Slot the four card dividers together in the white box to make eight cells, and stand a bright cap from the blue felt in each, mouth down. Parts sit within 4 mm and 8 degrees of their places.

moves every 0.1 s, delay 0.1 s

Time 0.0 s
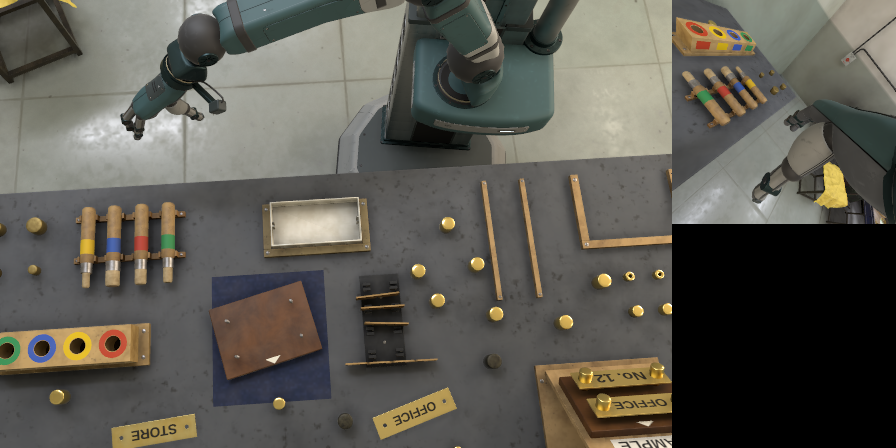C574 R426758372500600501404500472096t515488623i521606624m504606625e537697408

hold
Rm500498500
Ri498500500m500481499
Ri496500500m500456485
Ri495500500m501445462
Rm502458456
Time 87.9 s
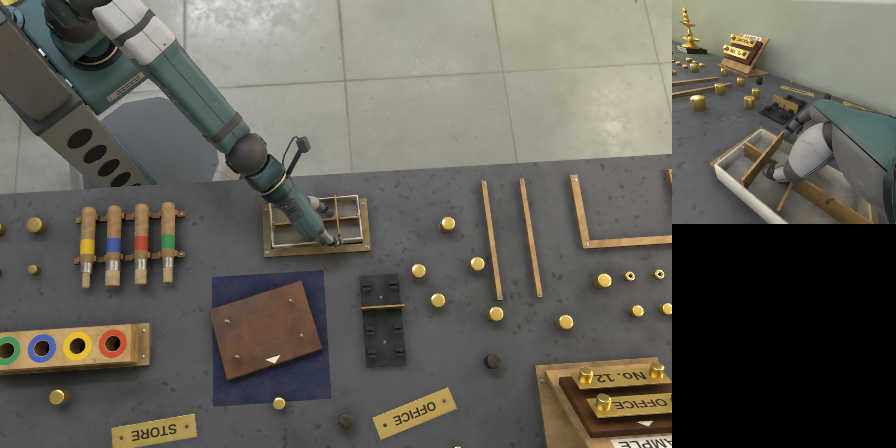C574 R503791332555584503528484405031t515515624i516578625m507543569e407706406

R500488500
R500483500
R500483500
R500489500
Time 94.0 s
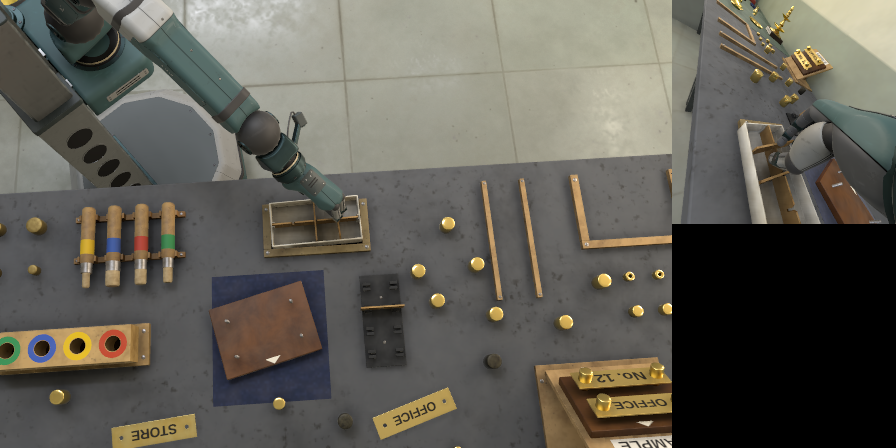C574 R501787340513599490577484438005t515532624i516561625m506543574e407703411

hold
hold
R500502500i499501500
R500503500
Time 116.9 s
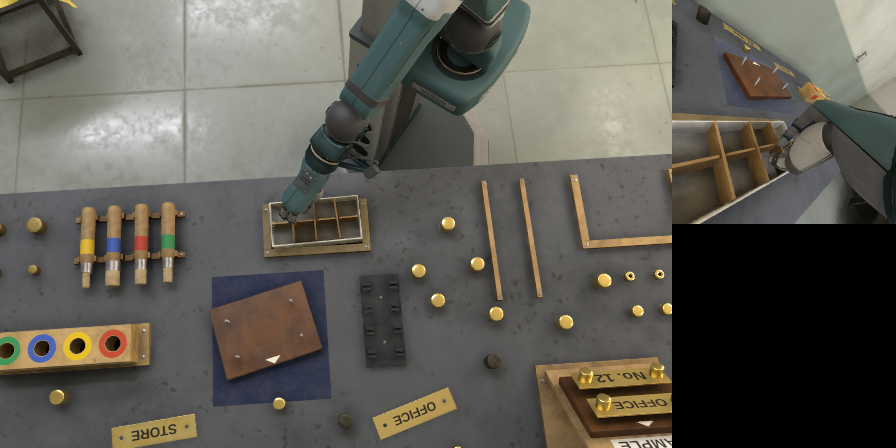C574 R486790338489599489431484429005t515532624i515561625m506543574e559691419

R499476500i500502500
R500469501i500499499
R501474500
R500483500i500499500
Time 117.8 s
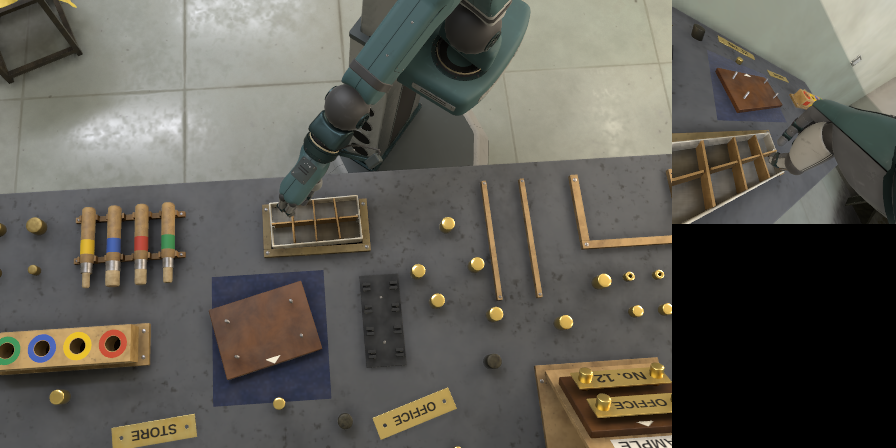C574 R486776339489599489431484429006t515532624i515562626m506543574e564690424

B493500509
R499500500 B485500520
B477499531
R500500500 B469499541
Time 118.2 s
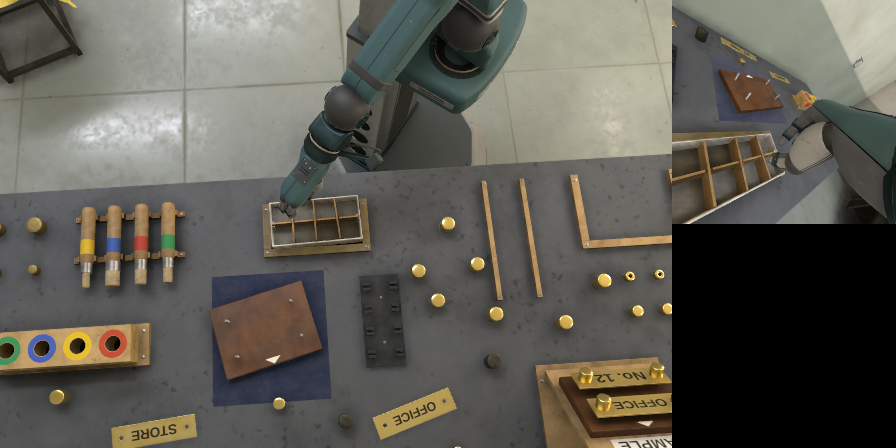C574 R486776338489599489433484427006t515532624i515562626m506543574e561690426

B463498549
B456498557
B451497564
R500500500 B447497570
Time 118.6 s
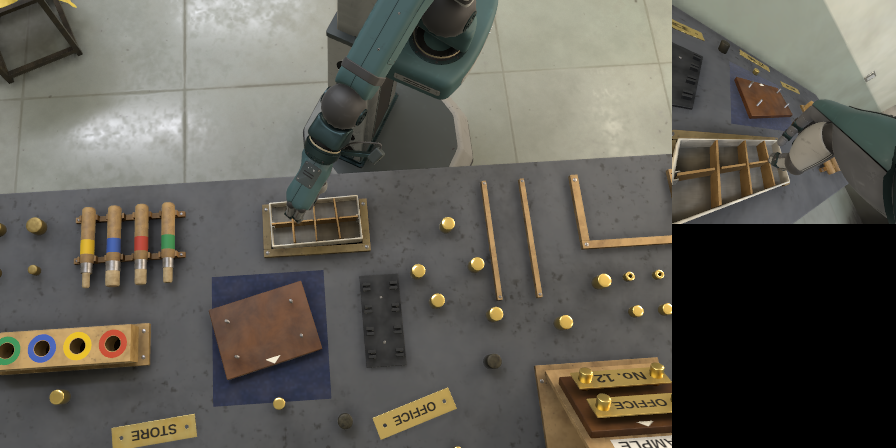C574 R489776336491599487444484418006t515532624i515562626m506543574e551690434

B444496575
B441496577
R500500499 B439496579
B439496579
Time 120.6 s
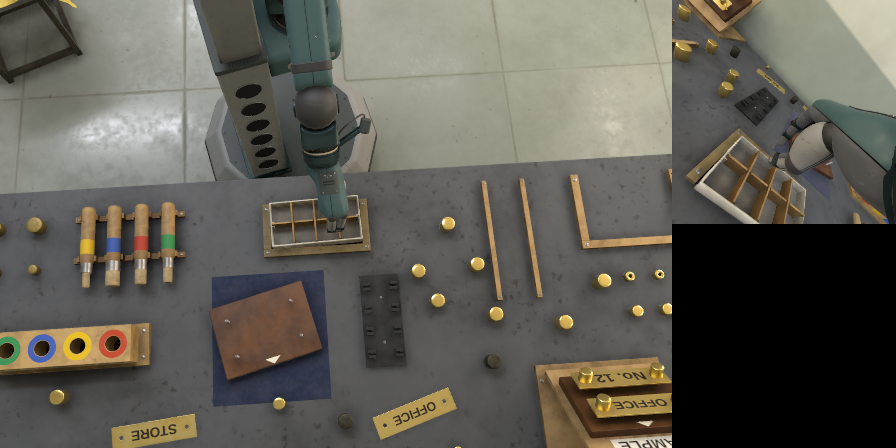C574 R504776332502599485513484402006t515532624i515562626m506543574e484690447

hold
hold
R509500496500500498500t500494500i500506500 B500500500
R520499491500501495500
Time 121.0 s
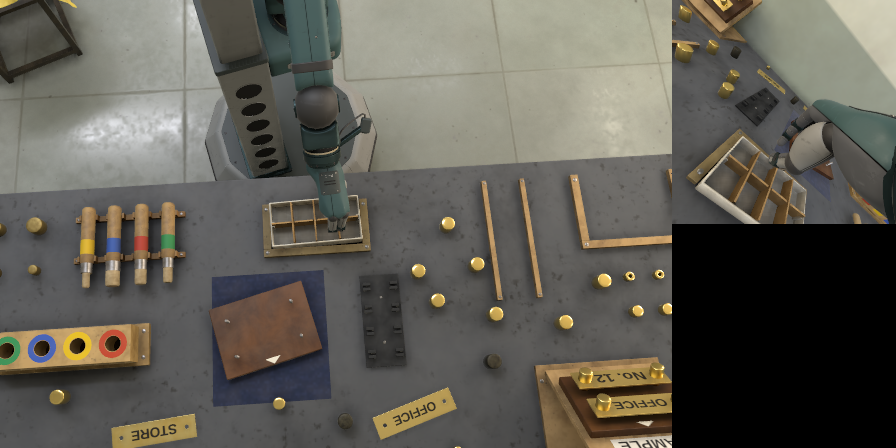C574 R504776333502599485514484402006t515532624i515562626m506543574e484690447

R533500486499502492500
R543501483499502489500
R548502481499502488500
R550502480499502488500
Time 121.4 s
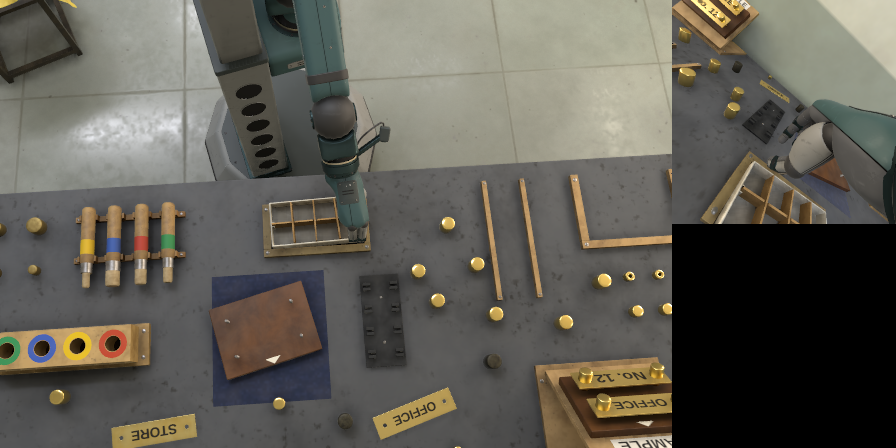C574 R517776327512598484510483402014t515526624i515568626m506543574e487691441

R550502480499503487500
R550503480500503487500
R550503480500503487500
R550503480500503487500
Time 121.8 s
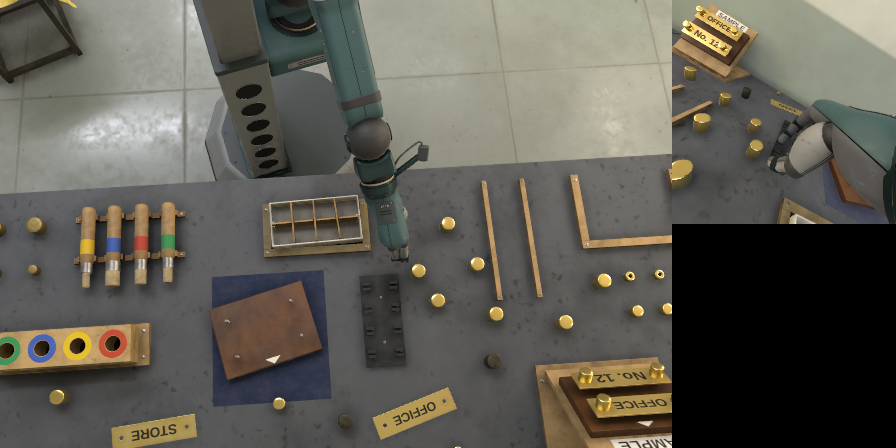C574 R535777319527595483503481402015t515526624i515568626m506543574e493695430

R550504481501503487500
R549504481501503487500
R549504480501504486500
R549504480502504486500
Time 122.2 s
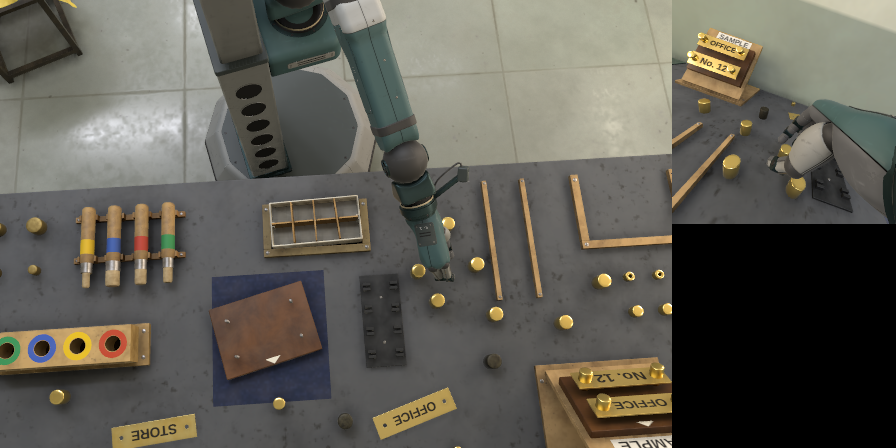C574 R560779309545588483495483402015t515526624i515568626m506543574e501702420

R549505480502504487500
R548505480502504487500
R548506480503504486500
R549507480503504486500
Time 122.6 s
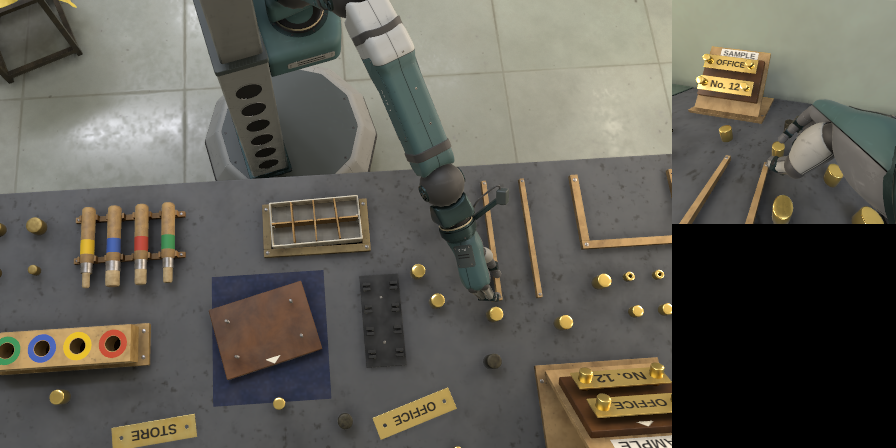C574 R581780300560578483486489402015t515526624i515568626m506543574e511712410

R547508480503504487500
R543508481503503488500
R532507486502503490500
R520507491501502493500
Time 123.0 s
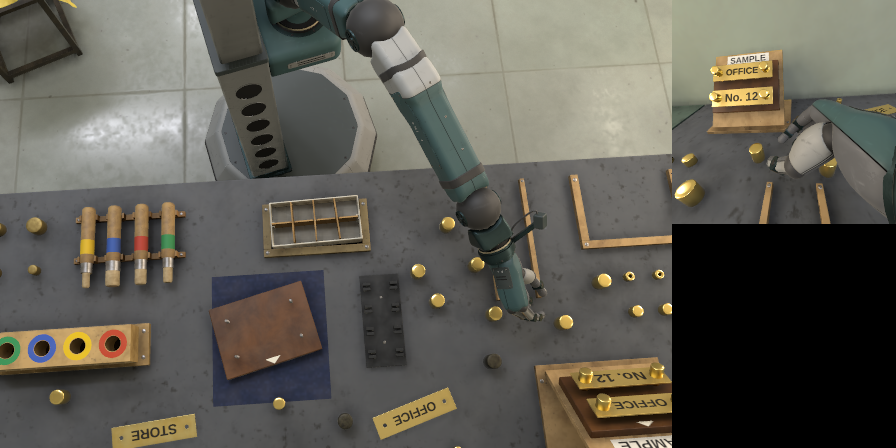C574 R599783293572568483480497402015t515526624i515568626m506543574e521728401

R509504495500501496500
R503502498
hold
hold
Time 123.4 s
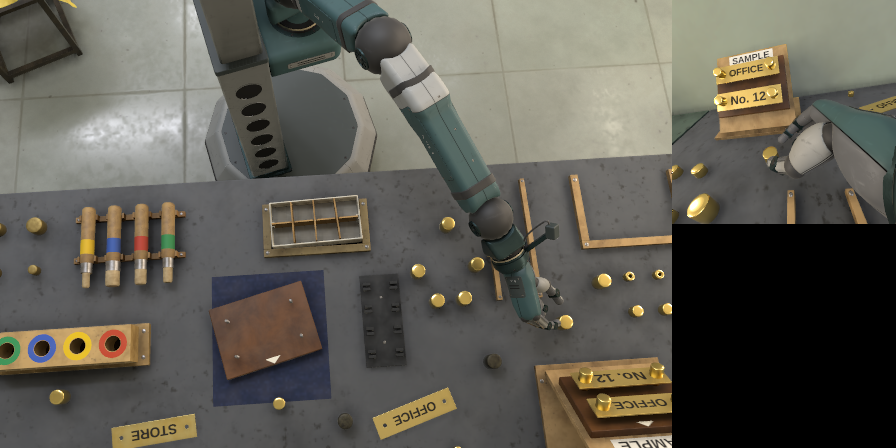C574 R607785290577562483478500402015t515526624i515568626m506543574e524734399

R508501495t500495500i500504500
R515503490t500494500i500506500
R516509490500499500500
R511512493
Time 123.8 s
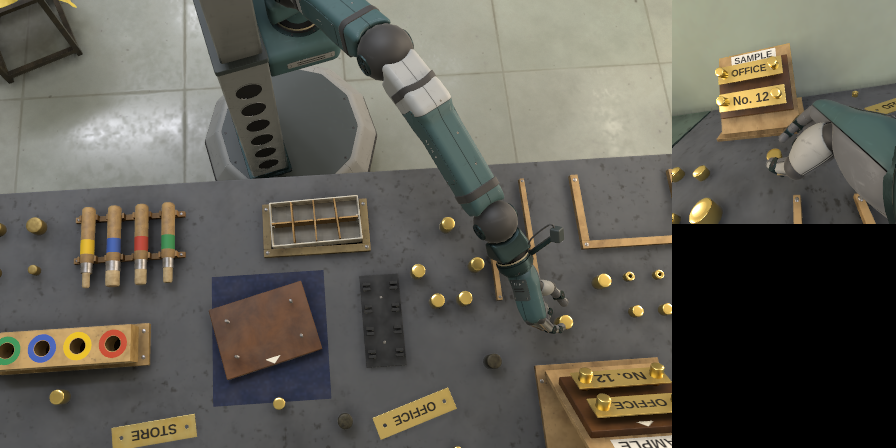C574 R611786288577562483478500402020t515523624i515571626m506543574e526740397

R505513496
R502512498
R500508500
R500503500
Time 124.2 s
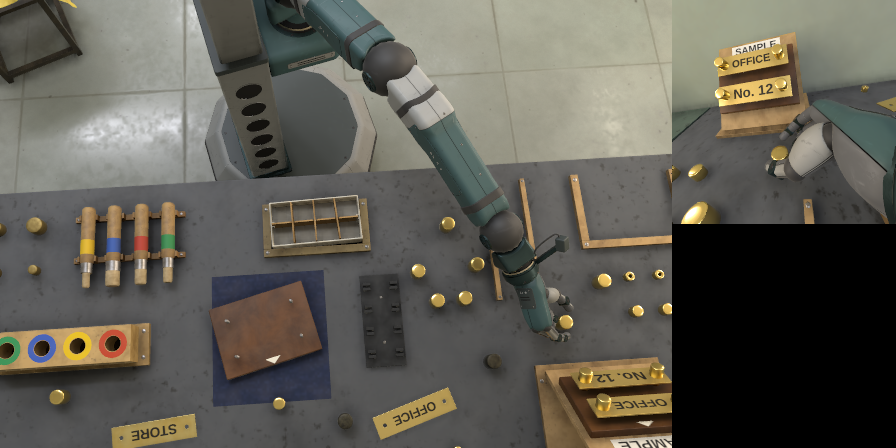C574 R614790285577562484479500402023t515520624i515574626m506543574e528748395

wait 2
R500500500
hold
Rt501505500i500494500
hold
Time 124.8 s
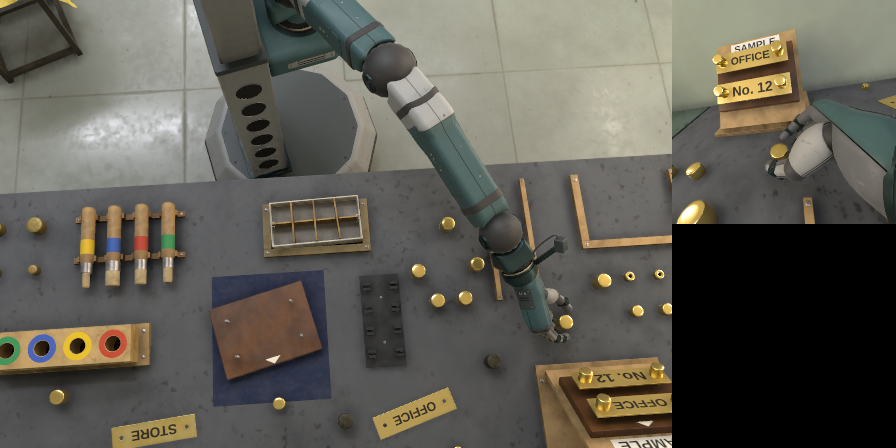C574 R614792285577561483479500402023t515520624i515574626m506543574e528748395

Rt500505500i499494500
Rt500504500i500494500
Rt500503500i500494500
Rt500503500i501493499
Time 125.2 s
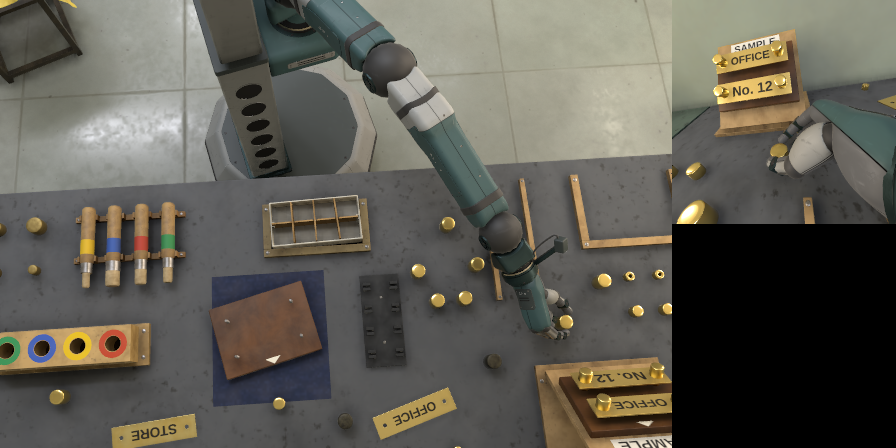C574 R614792285577561483479500402014t515526624i515566626m506543574e528748395

Rt500501500i500497499
Rt500506499i500494498m500500498
Ri501494498m500500497
Rt500508498i501493498m500500497
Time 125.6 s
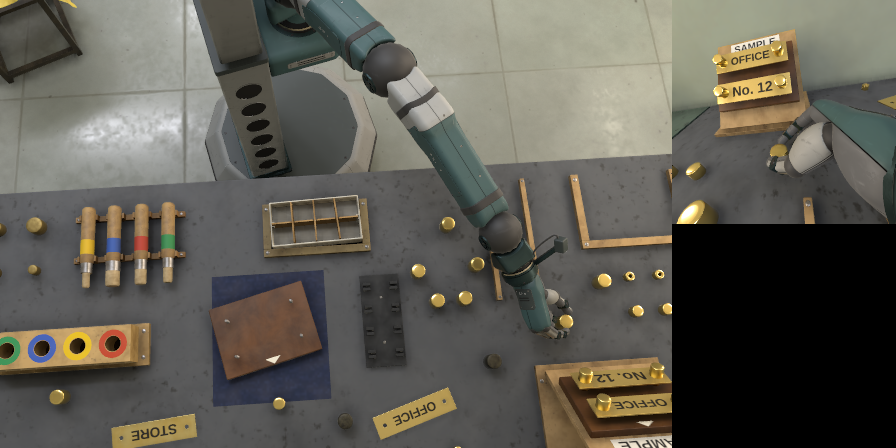C574 R614792285577561483479500402013t515526624i515564625m506543573e528748395

R499498501m500500497
R498490501m500500497
R495481502t501507499m500500497
R482477508500501500500
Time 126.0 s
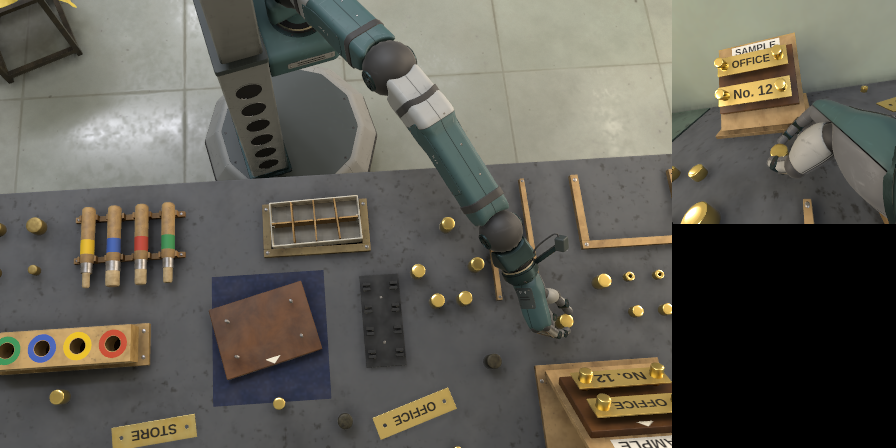C574 R613789286577561483479500402012t515526624i515564625m507544569e528747395

R467476515500503500500m500500497
R457480521500503500500
R454486522501504500500
R454491522501504501500m500501498
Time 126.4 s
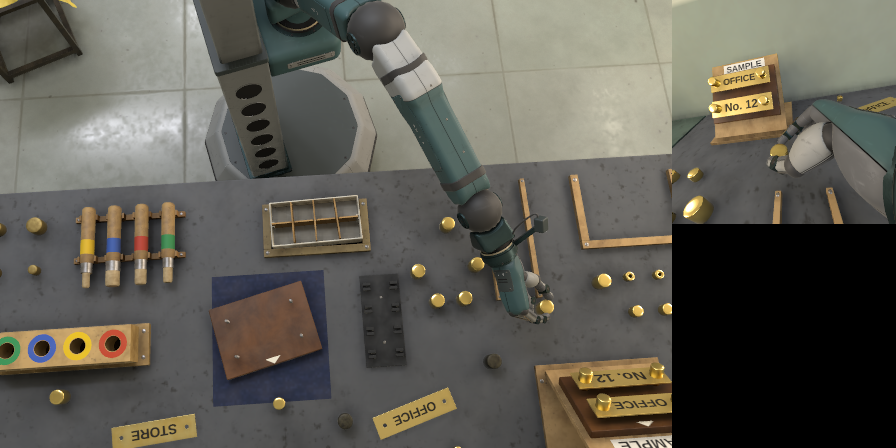C574 R599780292577561480475500403012t515526625i515564625m507544566e521727402

R453493522501504501500
R453495522500504500500
R453496522500505500500
R452497522501505501500
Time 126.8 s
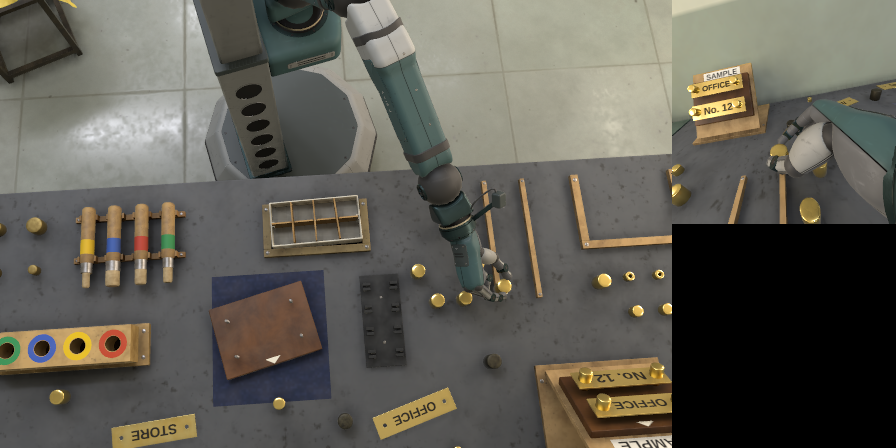C574 R581778300575561476469500405013t515526625i515564625m507545564e510711411

R452498522501505501500
R452499522500505500500
R452499522500506500500
R453499522501506501500
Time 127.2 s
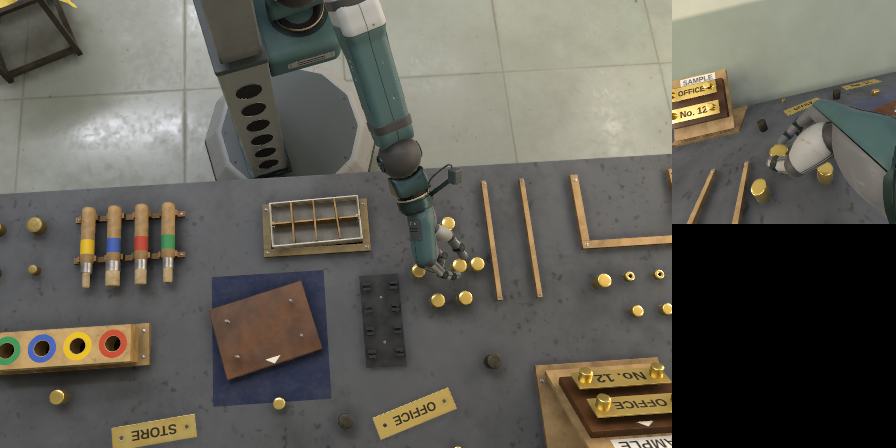C574 R558777311573561469461500408013t515526625i515564625m507545564e500701422

R453500522501506501500
R452501522500507500500
R451502522500507500500
R452503522501508500500
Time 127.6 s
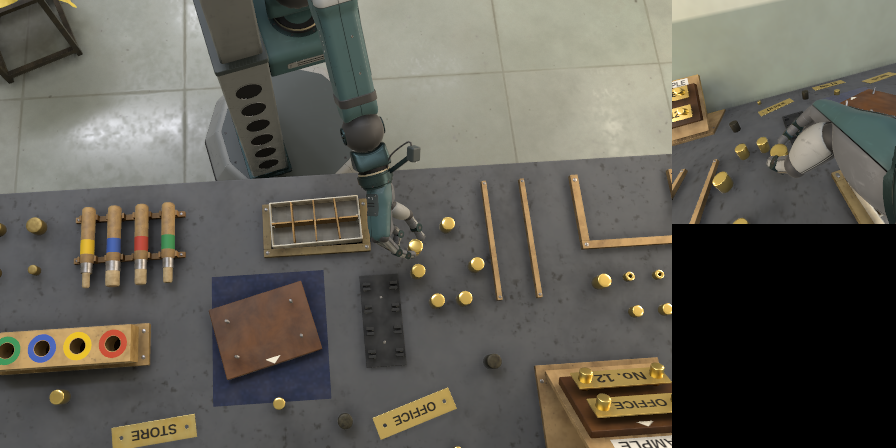C574 R540777319570561463453500411013t515526625i515564625m507545564e492694432

R452504521501508500500
R453505520500508501500
R456506519500508501500
R467507514500506500500
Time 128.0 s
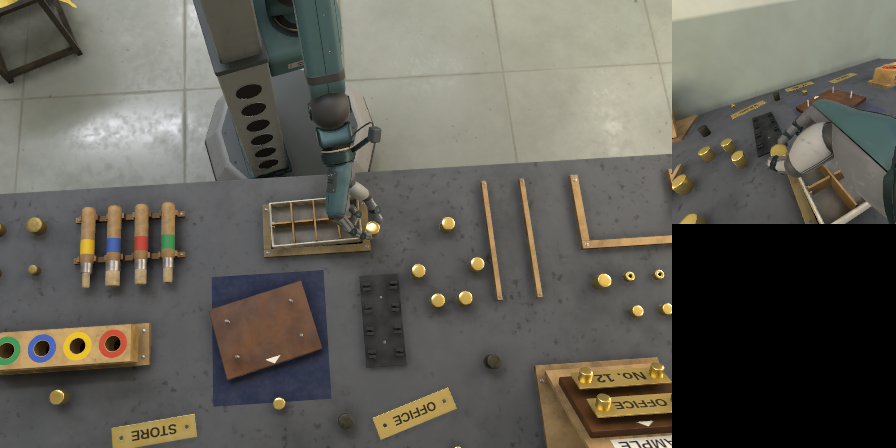C574 R518778330565561454442500418013t515526625i515564625m507545564e487691442

R479506508501504500500
R489505503
R495502501
R498500500500500500500
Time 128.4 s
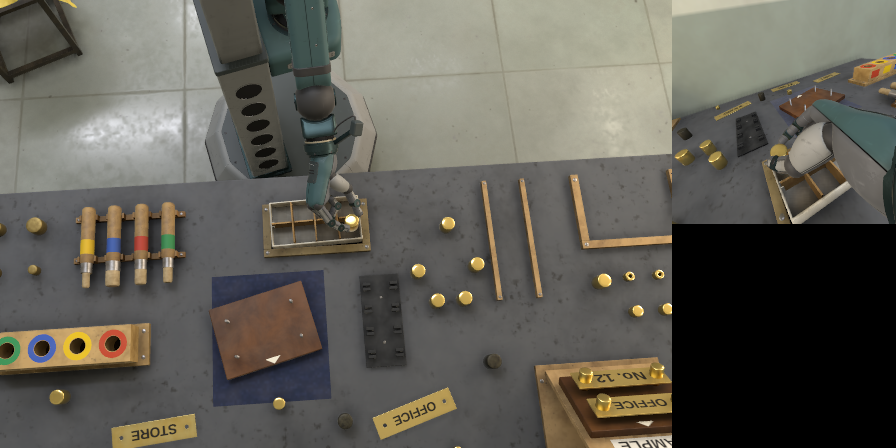C574 R510781333562562452438501421013t515526625i515564625m507545564e485690446

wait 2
R500500500
R500501500
R499507500500500500500
R499513499
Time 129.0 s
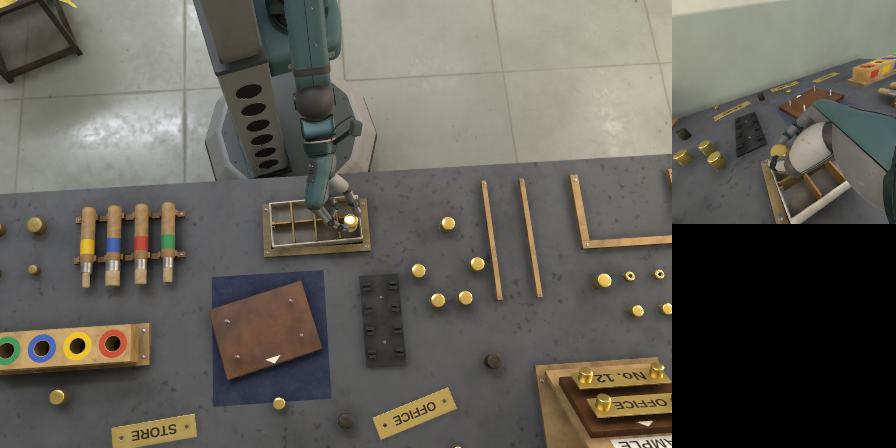C574 R510781333562562451438500422013t515526625i515564625m507545564e485690445

R499518499
R500520499
R500515500
R500508500
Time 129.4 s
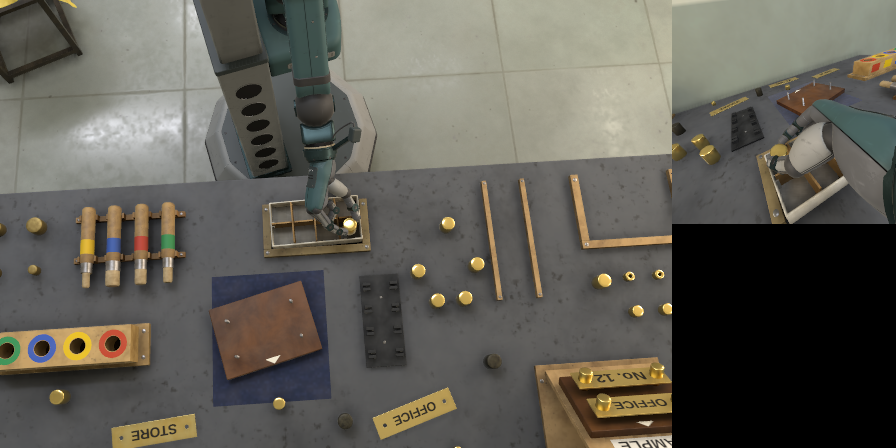C574 R510787333562562451438500422013t515526625i515564625m507545564e485691439

R500503500
R500502500
hold
hold
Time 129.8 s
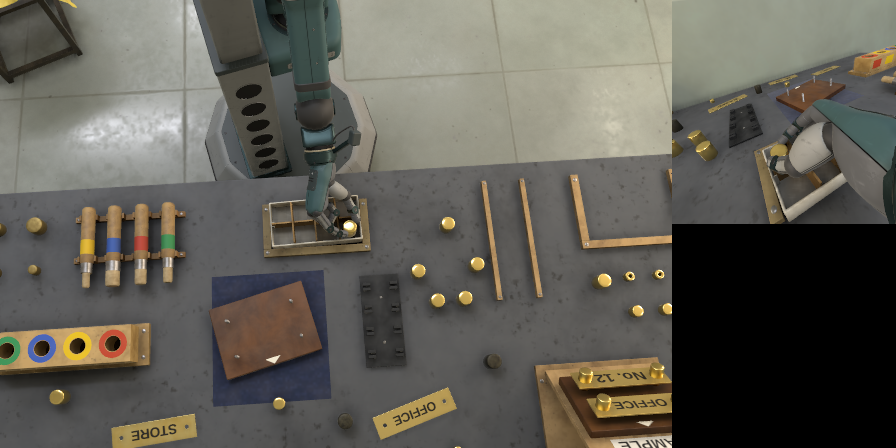C574 R510790333562562451438500422013t515526625i515564625m507545564e486692437

hold
Rt501504499i501497499
Rt500501500i500499500
Rt500498500i500502500
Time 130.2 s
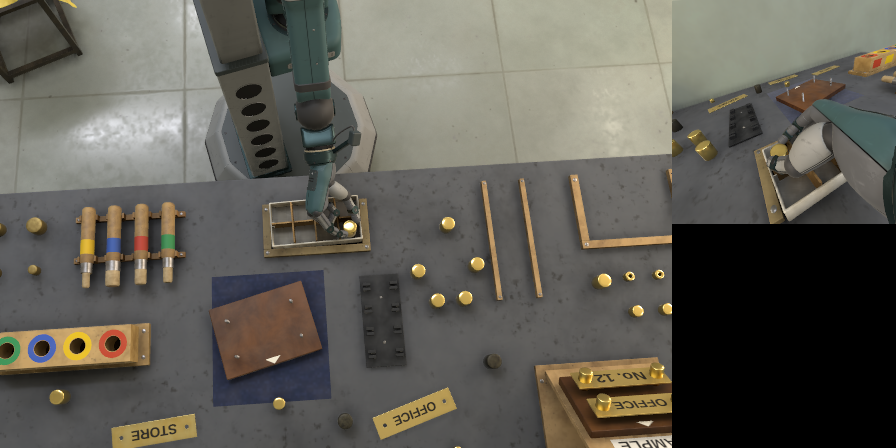C574 R510790333562562451438500422013t515526625i515564625m507545564e486692437

Rt500497500i500502500
hold
Ri500501500
hold
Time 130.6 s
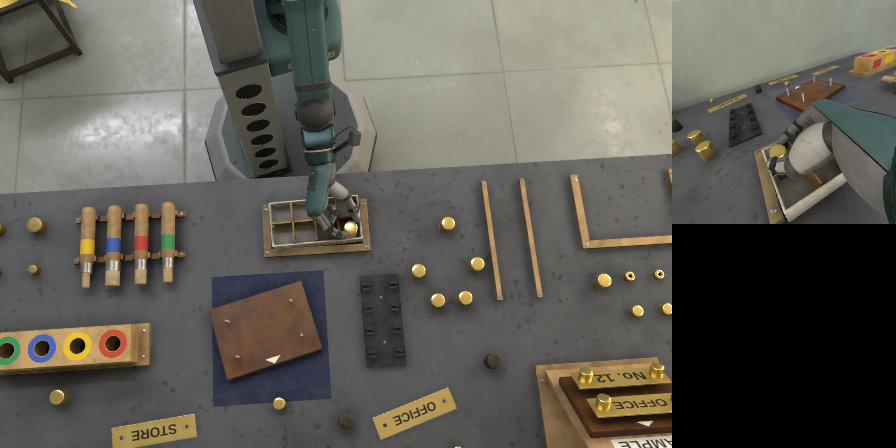C574 R510790333562562451438500422016t515524624i515566625m507545564e486692437

Rt500498500
R501495500
R503486499500499501500
R514481497501496501500t499500500i500501500m500500502
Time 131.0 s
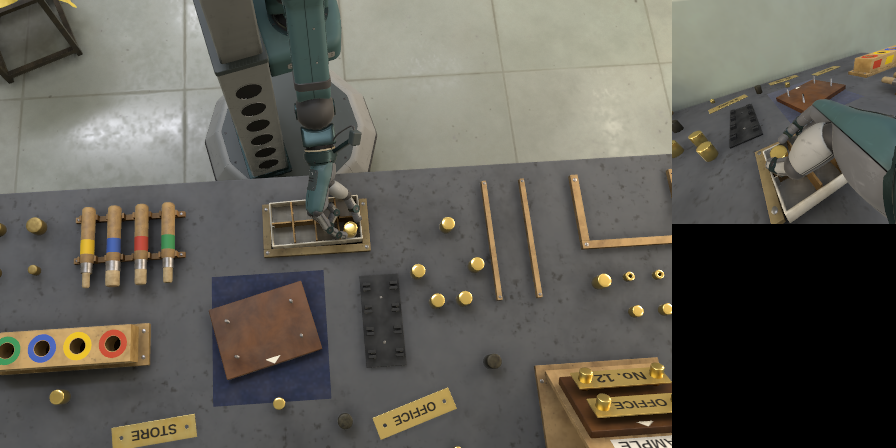C574 R510789333562562451438500421017t515523624i515567625m507545564e486692438

R531482492501493502500t500501500m500499505
R544486488502490503500t500502500i500501500m500499507
R549491486502489503500m500498504
R551494487501489503500m500499504
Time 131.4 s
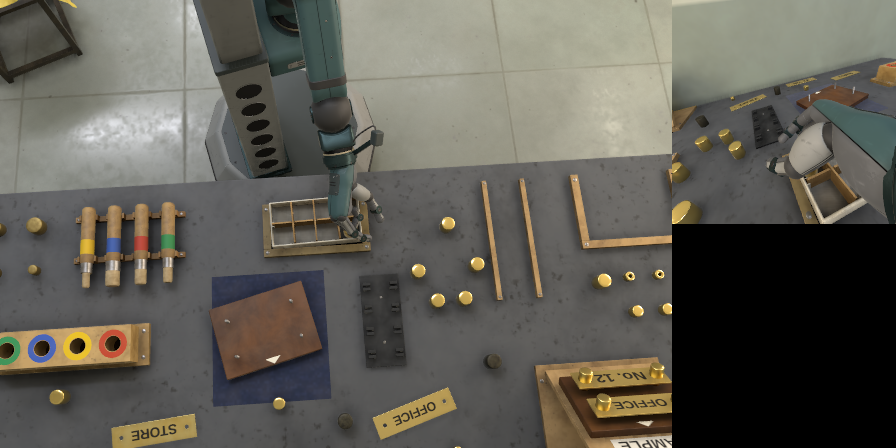C574 R524782329565565460447500415017t515524624i515568625m507543570e487691440

R552497487501489502500m500500502
R553499487502490503500m500500502
R552500487502490503500m499501502
R551502487501491503500
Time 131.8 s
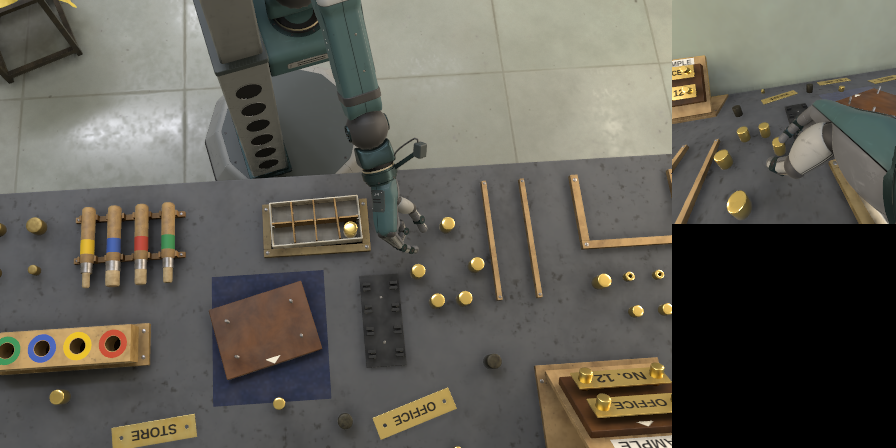C574 R543781324567568470459500409016t515525624i515568625m507543572e493694433

R550504488501491502500
R542506490500493502500
R528508494500495501500
R514507497
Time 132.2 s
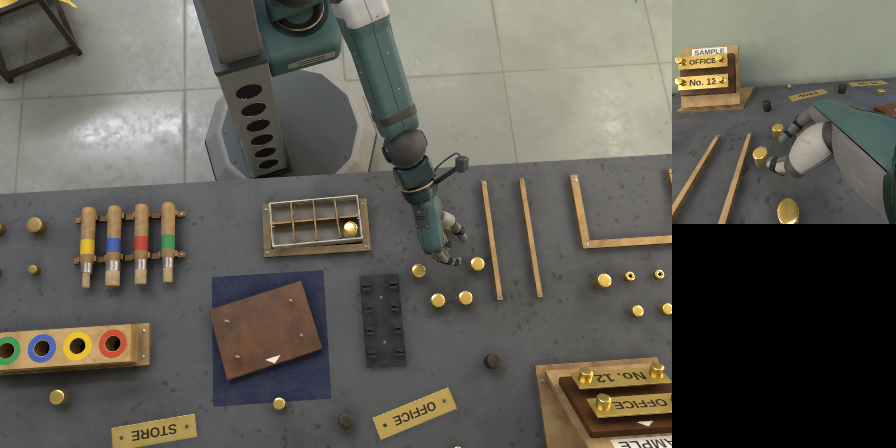C574 R564783319567572480472500404016t515525624i515568625m506543574e501699424

R506504499500499500500
hold
R501500500
hold
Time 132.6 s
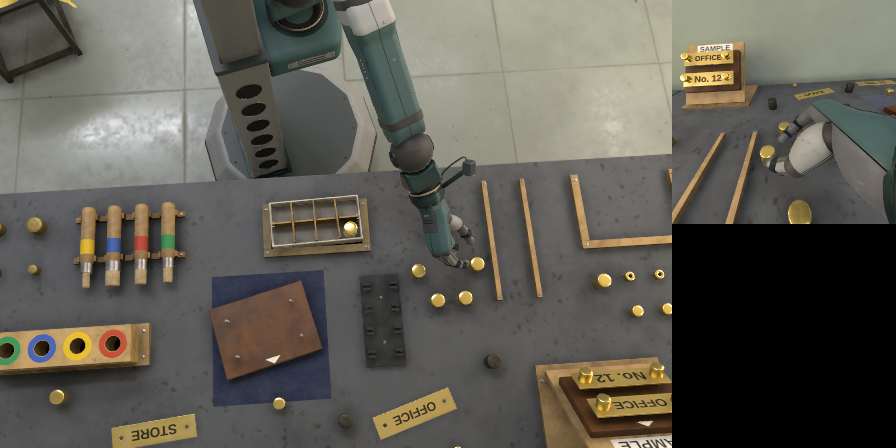C574 R567785318567572482473500404016t515525624i515568625m506543574e503701422

hold
hold
R504503497t500495500i500506500
R508506494500499500500
R511511492
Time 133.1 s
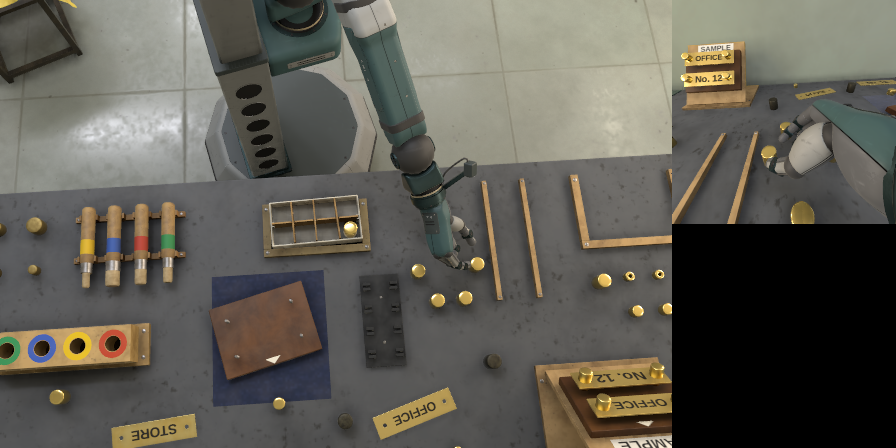C574 R568786318567572482474500404020t515523624i515571625m506543574e503702421

R512513492500499500500
R509512494500499500500
R505509497
R502505499
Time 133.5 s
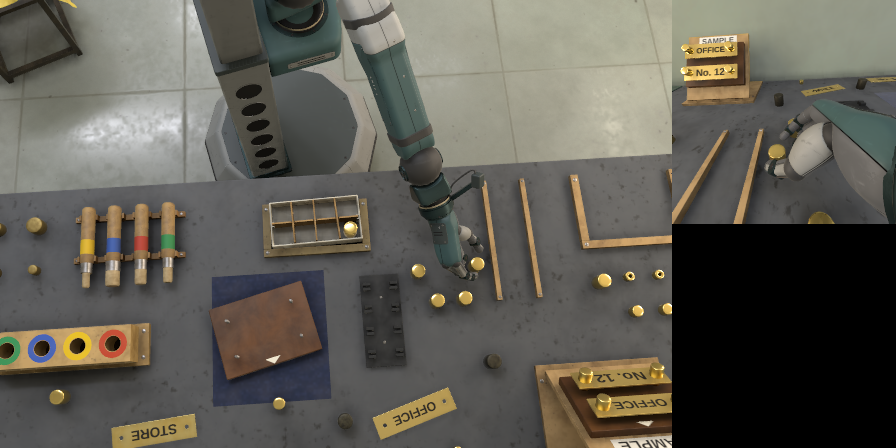C574 R572791315567572483475500403024t515520624i515574625m506543574e507705417

hold
R500501500
hold
R500500500
hold
Rt500506500i500495500
hold
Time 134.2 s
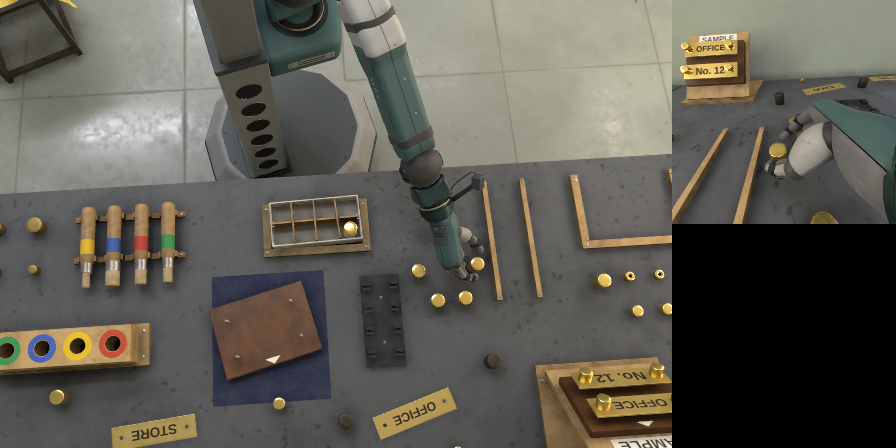C574 R572792314567572483475500403024t515520624i515574625m506543574e507706416

Rt500506500i500495500
Rt500505500i499495500
Rt500504500i499495500
Rt500504500i500494500
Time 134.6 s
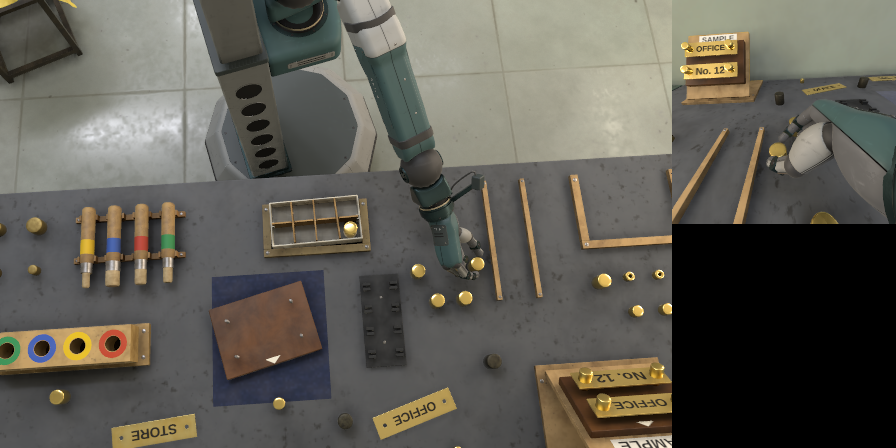C574 R572792314567572483475500403015t515526624i515569626m506543574e507706416

Rt500500499i500498500
Rt500504499i501495499
Rt501507498i501493498m500500497
hold
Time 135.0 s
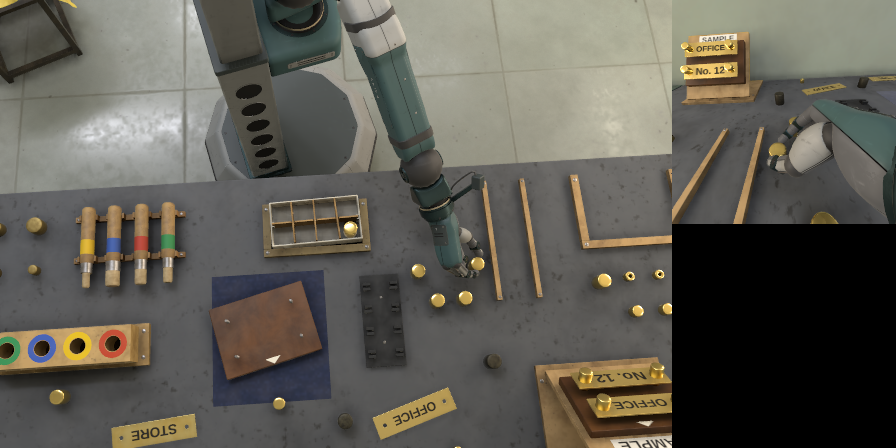C574 R572792314567572483475500403013t515527624i515566626m506543574e507706416

R500498500t501508498m501500497
R499490500m501500497
R496481501m500500497
R483475505500502500500i501493498m500500497
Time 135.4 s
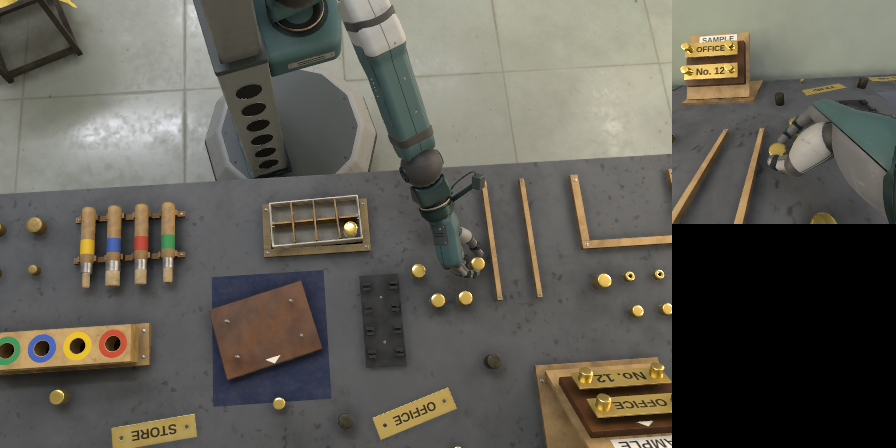C574 R572790314567572483475500403011t515528624i515566626m507544570e507706417

R469473508500504500500
R459478510500506500500t501506499m500500497
R454485511500506500500
R452490512500507500500
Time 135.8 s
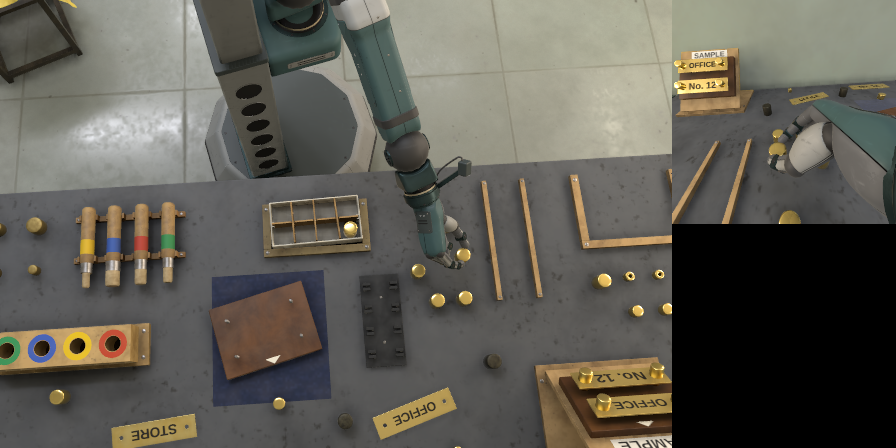C574 R561780317566572479470500405011t515528624i515566625m507544567e500699425

R451493512500507500500
R451496512501508500500
R450498512501508501500m500501499
R450498512500508501500
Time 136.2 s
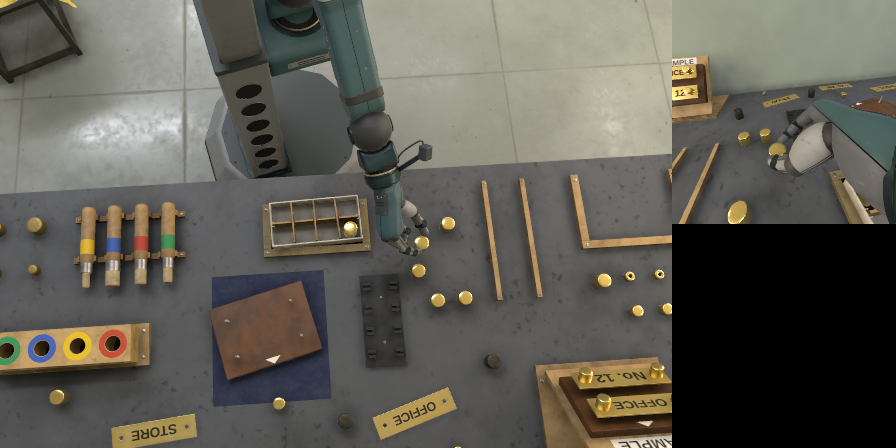C574 R540777322564572472460500409012t515528624i515566625m507544565e492693434

R450499512500509500500
R450502511500509500500
R450503511500510500500
R451505511501510500500
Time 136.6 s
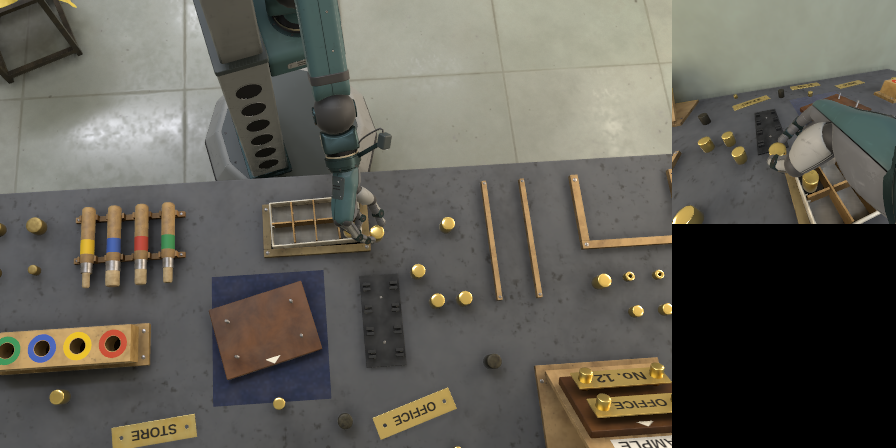C574 R519776327560572464448500414012t515528624i515566625m507545564e486690443

R455507511501509501500
R467508508500506501500
R479507504500504501500
R489505501
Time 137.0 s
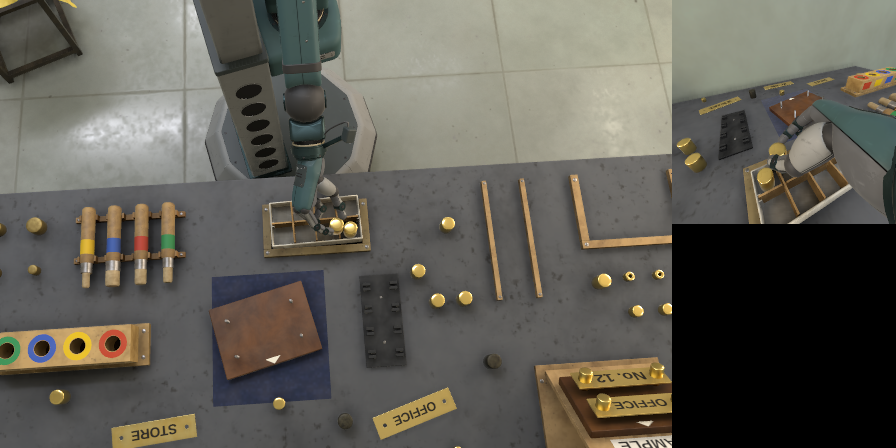C574 R503779331555572458439500421012t515528624i515566625m507545564e483689448

R495502500500501500500
R498501500
hold
hold
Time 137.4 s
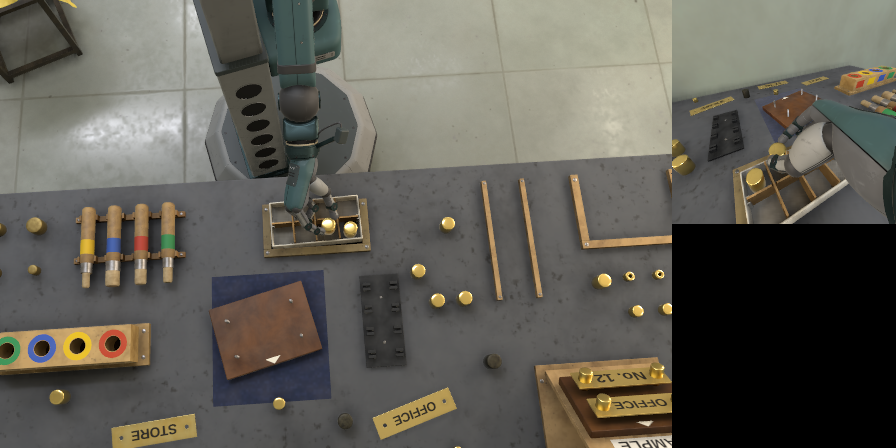C574 R499781332554572456437500423012t515528624i515566625m507545564e483689447

hold
R500506501
R500513501
R500519500
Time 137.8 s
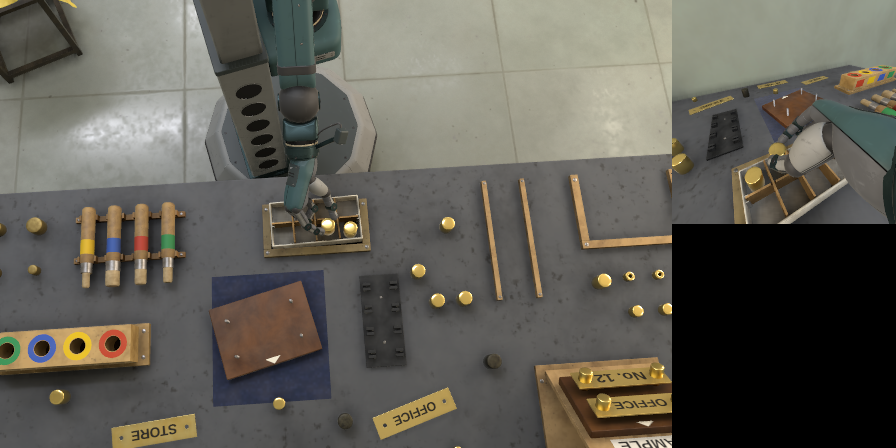C574 R499782332554572456436500423012t515528624i515566625m507545564e483690447

R500519500
R500514500
R500508501
R500504501
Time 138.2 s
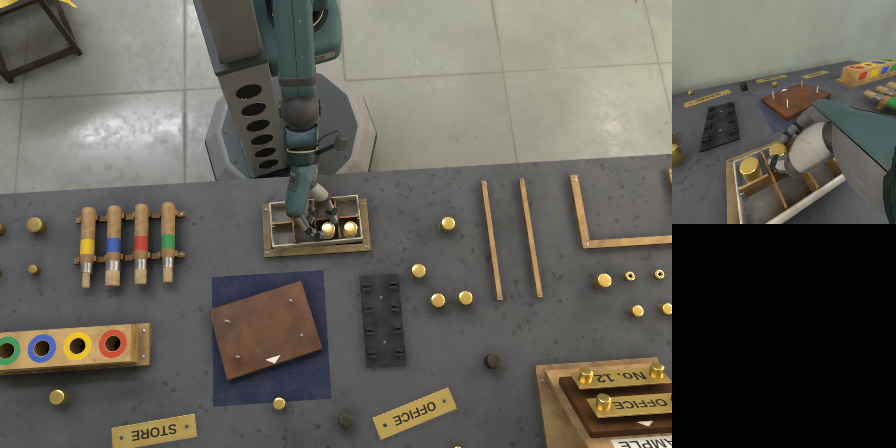C574 R499789332554572456437500423012t515528624i515566625m507545564e483691441

R500502500
hold
hold
hold
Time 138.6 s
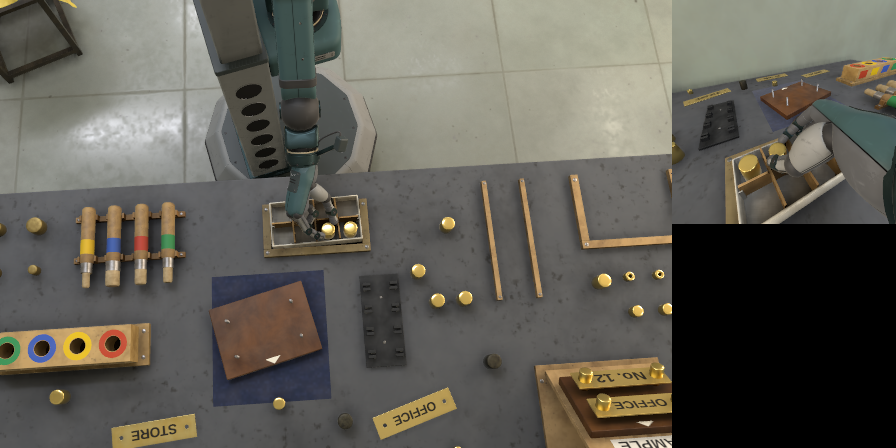C574 R499790332554572456437500423012t515528624i515566625m507545564e484691440

R500500500t500504499i500497499
Rt500501500i500499500
Rt500498500i500502500
hold
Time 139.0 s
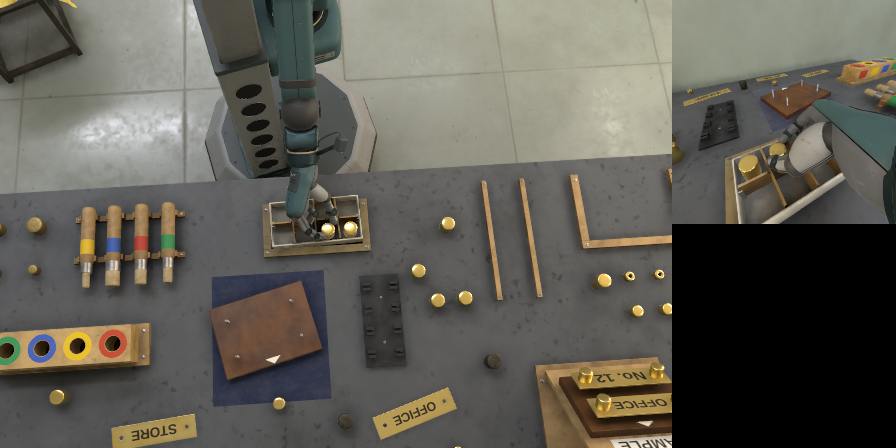C574 R499790332554572456437500423013t515528624i515567625m507545564e484691440

hold
hold
R501495500
R504487498500499500500t500499500
